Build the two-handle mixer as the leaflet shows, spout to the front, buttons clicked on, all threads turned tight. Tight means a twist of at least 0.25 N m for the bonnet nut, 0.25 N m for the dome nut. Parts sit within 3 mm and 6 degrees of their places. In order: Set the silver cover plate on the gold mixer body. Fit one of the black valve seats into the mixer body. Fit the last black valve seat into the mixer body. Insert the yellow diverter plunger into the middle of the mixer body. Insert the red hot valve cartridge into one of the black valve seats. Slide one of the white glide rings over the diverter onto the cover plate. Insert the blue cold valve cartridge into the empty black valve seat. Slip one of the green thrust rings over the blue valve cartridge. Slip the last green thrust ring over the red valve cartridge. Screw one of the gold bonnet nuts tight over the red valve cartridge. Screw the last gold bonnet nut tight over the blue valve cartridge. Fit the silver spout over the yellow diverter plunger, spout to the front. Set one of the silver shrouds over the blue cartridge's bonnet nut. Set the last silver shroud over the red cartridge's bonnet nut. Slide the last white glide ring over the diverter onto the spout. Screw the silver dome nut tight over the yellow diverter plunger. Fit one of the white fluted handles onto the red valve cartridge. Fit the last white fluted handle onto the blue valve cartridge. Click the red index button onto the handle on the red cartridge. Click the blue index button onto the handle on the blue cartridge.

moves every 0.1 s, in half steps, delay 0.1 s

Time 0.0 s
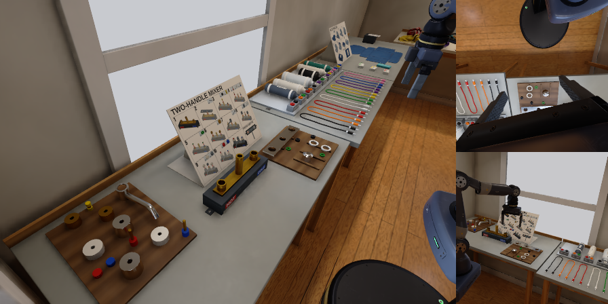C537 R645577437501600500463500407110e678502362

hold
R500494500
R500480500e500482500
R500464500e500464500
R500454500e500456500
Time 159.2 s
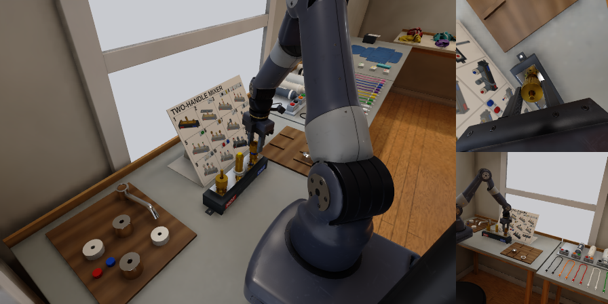C537 R529637435500600500562500422039e542509388

R500508500
R501506498
R501506498
R502506500
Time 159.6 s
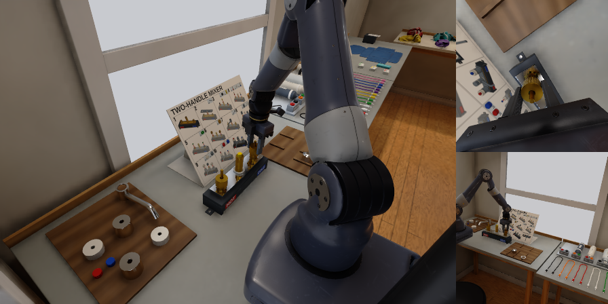C537 R529639435500600500562500422039e541511389

R500504500
R500504500
R500504498
hold
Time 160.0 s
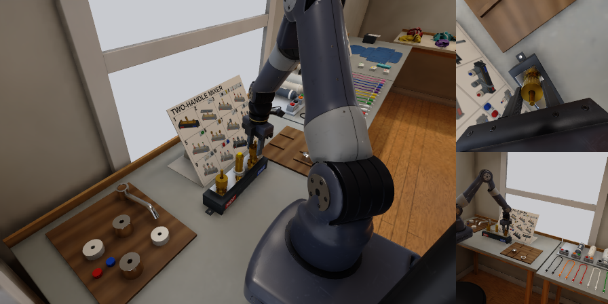C537 R529640435500600499562500422039e541511390

R502500500
hold
hold
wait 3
R502498500500544500500
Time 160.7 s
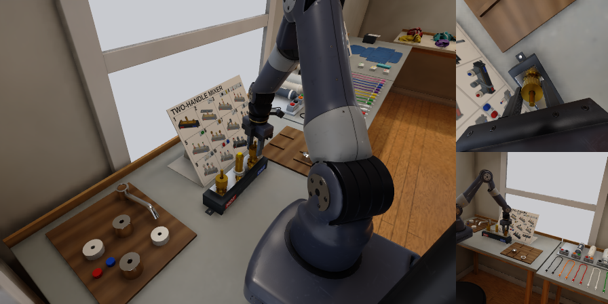C537 R529641435500600500562500422039e541512390

R502498500500590500500
R502498500500604500500
R502498500500606500500
R502498500500608500500
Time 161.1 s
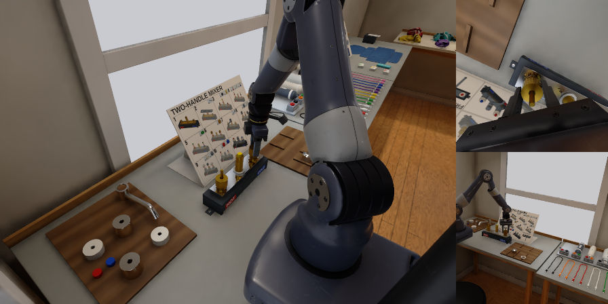C537 R529641435500600500504500400039e541512390

R502498500500606500500
R502498500500608500500
R502498500500608500500
R502498500500608500500
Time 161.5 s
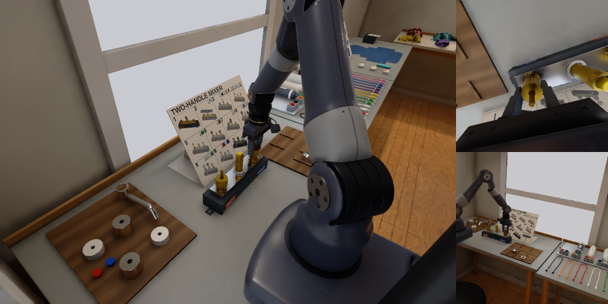C537 R529641435500600500430500428039e541512390

R502498500500608500500
R502498500500606500500
R502498500500606500500
R502500500500606502500
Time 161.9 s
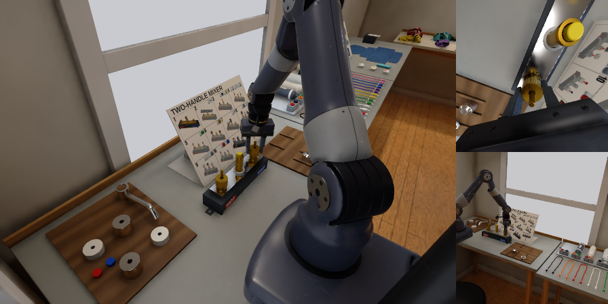C537 R529641435501600500400501501039e541512390

R502500500500608502500
R502498500500608502500
R502498500500608502500
R502498500500606502500
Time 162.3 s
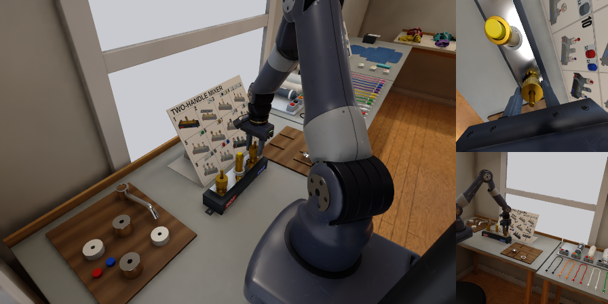C537 R529641435501600500431500573039e541512390

R502498500500608502500
R502500500500608502500
R502500500500606500500
R502500500500608500500
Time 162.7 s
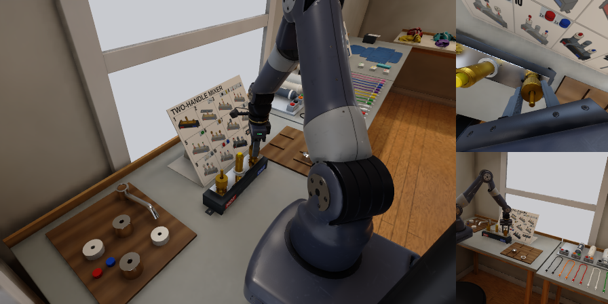C537 R529641435500600500505500600039e541512390

R502500500500608500500
R502500500500606500500
R502498500500598500500
R502498500500560500500
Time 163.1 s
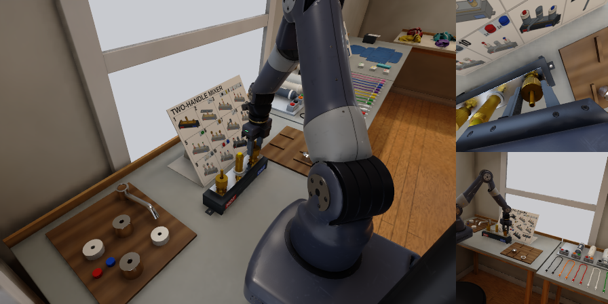C537 R529641435500600500576500565039e541512390

R502498500500522500500
hold
hold
R502500500500498500510
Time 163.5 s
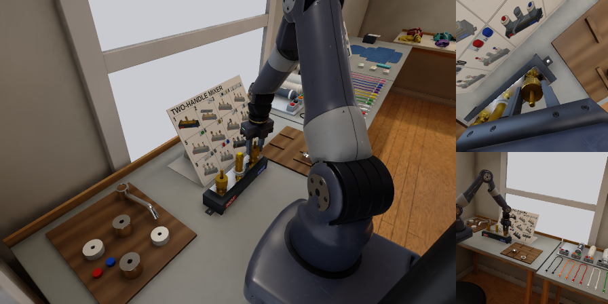C537 R529641435500600500587500550039e541512390

R502500500500498500509
hold
R502498500500500500500
R500498498500492500500
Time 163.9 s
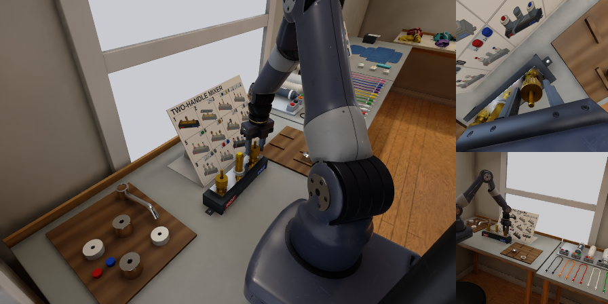C537 R529641435500600500586500551048e541512391

R500498498500454500500
R500500498500414500500
R502500500500396500500
R502500500500394500500
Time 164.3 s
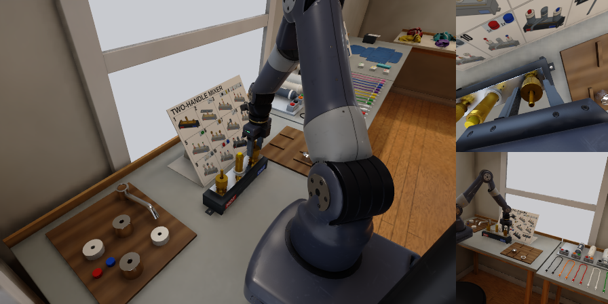C537 R529641435500600500556500583048e541512391

R500498500500394500500
R500498498500392500500
R500498498500392500500
R502500500500394500500
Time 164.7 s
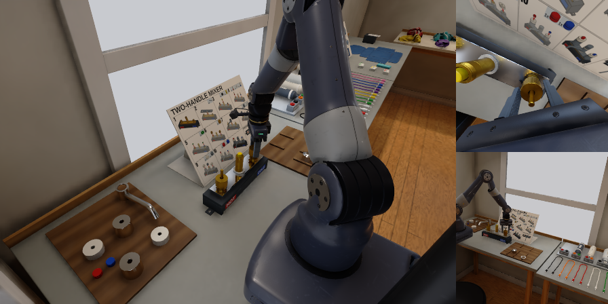C537 R529641435500600500478501598048e541512391

R502500500500392500500
R500500498500392500500
R500498498500394500500
R500498500500392500500
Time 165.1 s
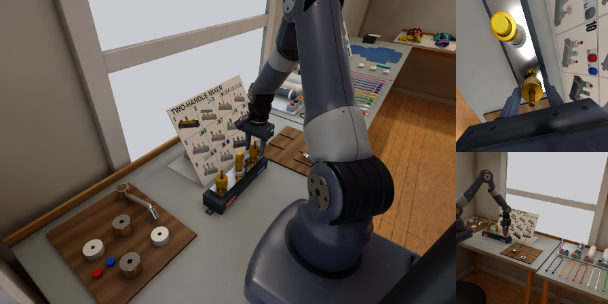C537 R529641435501600500414501552048e541512391

R502498500500392500500
R501500498500392500500
R501500498500394500500
R500500500500394500500
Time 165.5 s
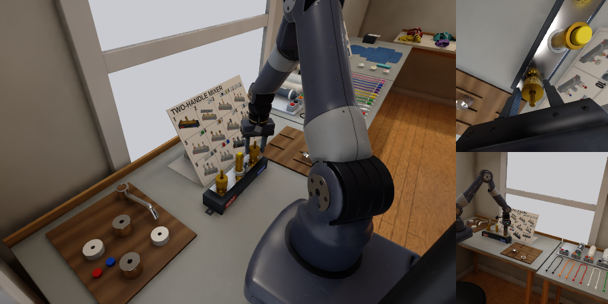C537 R529641435500600500404500472048e541512390

R500498500500392500500
R500498498500390500500
R501498498500392500500
R502500500500394500500
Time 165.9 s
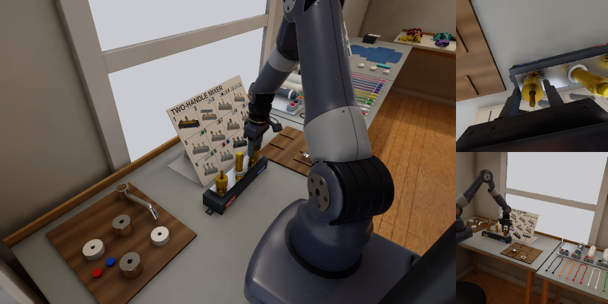C537 R529641435500600500455500411048e541512390

R500500500500394500500
R500500498500392500500
R500498498500392500500
R502498500502392500500
